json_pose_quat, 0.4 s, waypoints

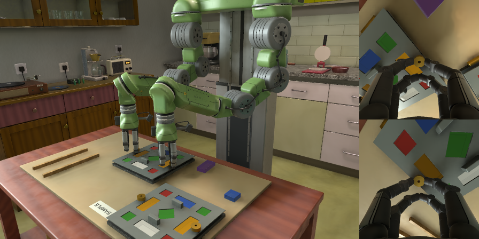R 482 -159 47, 0 0 -100, 66 75 0, 16, tips 18 -16 145, 18 16 146, -18 5 141, -18 -5 141. L 483 36 47, 1 0 -100, 64 77 0, 16, tips 18 16 145, 18 -16 146, -18 -5 141, -18 5 141. Base. Camera 1101 661 480, -71 -64 -30, -66 75 -3
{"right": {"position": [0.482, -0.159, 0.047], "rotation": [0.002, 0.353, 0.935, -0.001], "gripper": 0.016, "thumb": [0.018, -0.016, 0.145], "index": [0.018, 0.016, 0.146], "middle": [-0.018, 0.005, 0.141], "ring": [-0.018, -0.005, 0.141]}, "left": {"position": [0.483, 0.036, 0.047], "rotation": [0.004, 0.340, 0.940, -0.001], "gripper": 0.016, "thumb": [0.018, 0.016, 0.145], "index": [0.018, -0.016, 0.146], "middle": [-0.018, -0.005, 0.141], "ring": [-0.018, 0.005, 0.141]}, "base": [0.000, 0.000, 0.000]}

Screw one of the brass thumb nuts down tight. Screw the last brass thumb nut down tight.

{"right": {"position": [0.469, -0.165, 0.048], "rotation": [0.003, 0.681, 0.732, -0.001], "gripper": 0.001, "thumb": [0.019, 0.016, 0.127], "index": [0.018, -0.028, 0.116], "middle": [-0.018, -0.025, 0.119], "ring": [-0.018, 0.026, 0.120]}, "left": {"position": [0.471, 0.030, 0.048], "rotation": [0.002, 0.630, 0.776, 0.002], "gripper": 0.001, "thumb": [0.019, -0.016, 0.127], "index": [0.018, 0.027, 0.116], "middle": [-0.018, 0.026, 0.120], "ring": [-0.018, -0.026, 0.120]}, "base": [0.000, -0.001, 0.000]}
